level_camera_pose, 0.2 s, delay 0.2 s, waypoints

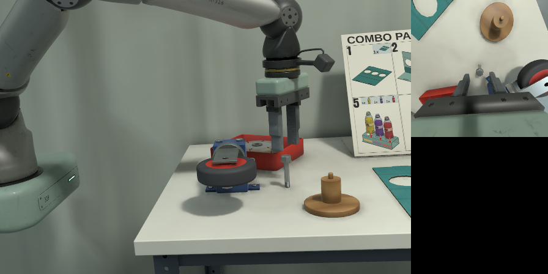R 132 213 876, 0 100 0, -64 0 -77, 46. Camera 304, -2 22 98, 100 8 0
R533553469500600500436500423046

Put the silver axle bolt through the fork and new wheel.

R533553469500600500435500424046
